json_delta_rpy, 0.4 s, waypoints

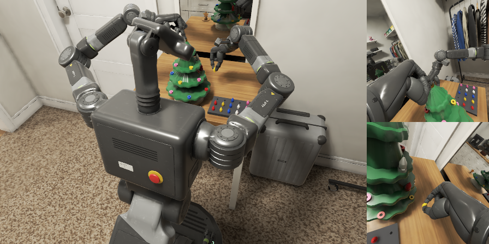R 619 -3 927, -15 9 -98, 57 83 -1, 0, tips 15 37 124, 17 58 125, 7 44 63, -10 42 56, -21 41 51. L 510 100 1119, 10 -58 -81, -69 55 -47, 0, tips 21 -44 80, 17 -46 124, 6 -44 74, -10 -40 66, -22 -39 60. Base. Camera -377 -325 1596, 63 33 -70, 40 -91 -7

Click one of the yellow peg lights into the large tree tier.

{"right": {"position": {"x": -4.6, "y": 27.6, "z": -5.3}, "rotation": {"roll": -0.1, "pitch": 0.1, "yaw": 0.1}, "thumb": {"thumb_x": 1.9, "thumb_y": 14.8, "thumb_z": -5.0}, "index": {"index_x": 1.7, "index_y": -13.4, "index_z": -5.3}, "middle": {"middle_x": 0.0, "middle_y": -0.5, "middle_z": 0.6}, "ring": {"ring_x": 0.2, "ring_y": -0.1, "ring_z": 0.0}, "little": {"little_x": 0.5, "little_y": 0.0, "little_z": -0.1}}, "left": {"position": {"x": 0.3, "y": 0.3, "z": -2.2}, "rotation": {"roll": 0.2, "pitch": 0.1, "yaw": 0.0}, "thumb": {"thumb_x": -0.7, "thumb_y": -0.1, "thumb_z": 0.0}, "index": {"index_x": -1.0, "index_y": -2.5, "index_z": 0.5}, "middle": {"middle_x": 0.0, "middle_y": 0.4, "middle_z": 0.0}, "ring": {"ring_x": -0.2, "ring_y": 0.2, "ring_z": 0.4}, "little": {"little_x": 0.1, "little_y": 0.0, "little_z": -0.1}}}
